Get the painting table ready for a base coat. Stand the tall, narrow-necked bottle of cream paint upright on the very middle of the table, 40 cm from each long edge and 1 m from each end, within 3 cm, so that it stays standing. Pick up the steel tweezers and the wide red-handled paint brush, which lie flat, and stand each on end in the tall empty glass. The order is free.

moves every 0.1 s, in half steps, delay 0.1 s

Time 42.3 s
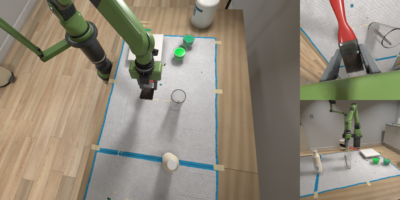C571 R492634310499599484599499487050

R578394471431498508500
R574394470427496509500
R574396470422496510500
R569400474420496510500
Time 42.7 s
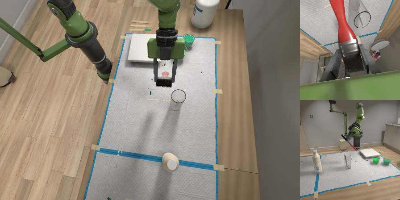C571 R508612305495579439600498490050

R560418478423496508500
R551442482429496508500
R537474487445498507500
R522502494464498505500
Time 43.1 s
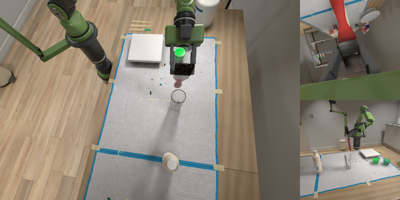C571 R520597301494537407600499493050

R507514495483498503500
hold
hold
R500500500
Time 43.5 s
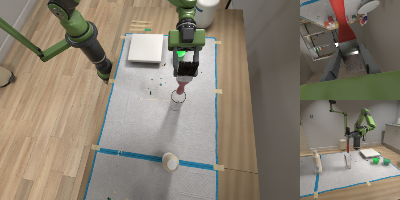C571 R522599300495526404600499494050

hold
R500502500
R500506500498500500500
R500512500
R500524500
